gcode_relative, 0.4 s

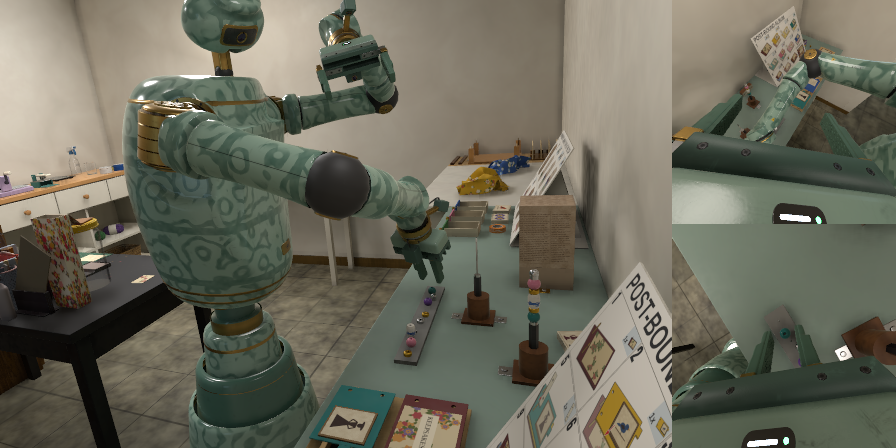R 473 2 836, 19 36 -91, 86 -51 -2, 31. L 364 -66 1251, 26 -79 -56, -96 -22 -15, 110. Base. Camera 483 -941 1232, -21 94 -27, 98 18 -11

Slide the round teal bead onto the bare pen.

T1 G91 G1 X0.1 Y2.2 Z-5.6 A-0.2 B-0.2 C0.1 S30.5
